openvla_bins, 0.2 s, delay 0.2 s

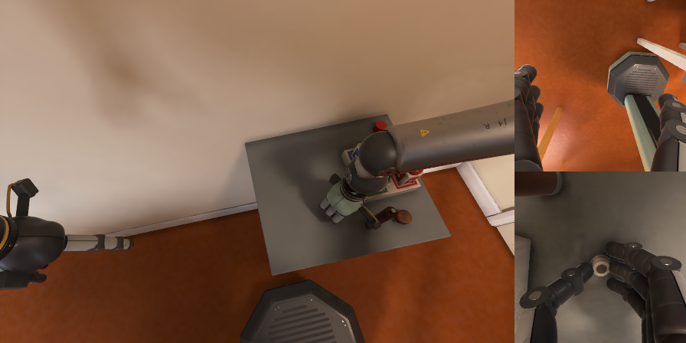R 225 102 688, 5 41 91, -80 56 -21, 15, tips 0 -16 144, 23 14 146, 0 16 146, -23 13 146. L -307 144 427, 6 41 91, 97 -22 4, 126, tips 0 76 145, 23 -74 147, 0 -74 147, -23 -74 147. Base. Camera 707, -6 -41 -91

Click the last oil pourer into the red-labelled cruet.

128 122 113 130 128 129 0 128 127 129 128 129 128 128 128 128 128 128 128 128 128 128 128 128 128 255 128 128 128 128 128 128 128 128 128 128 128 128 128 128 128
